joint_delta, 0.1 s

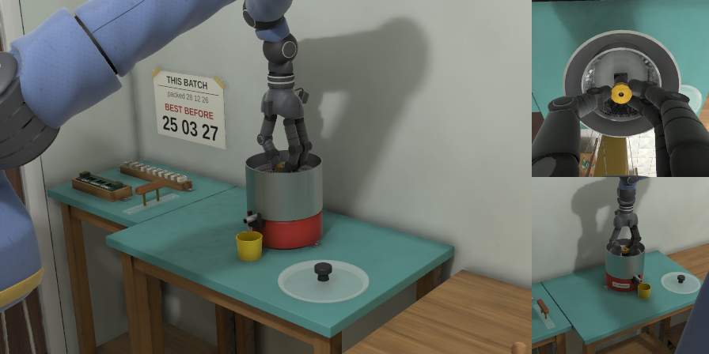R joints 126 31 -137 101 -58 24 -101, 795 -249 179, -1 0 -100, -24 -97 1, 24, tips 0 -25 176, 15 21 177, -15 22 178. Torso joints 653. Camera -559 -1104 684, 79 53 -32, 55 -84 -3

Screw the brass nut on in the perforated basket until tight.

R481516533498471485748485t500510497i500495499m500493498 T501
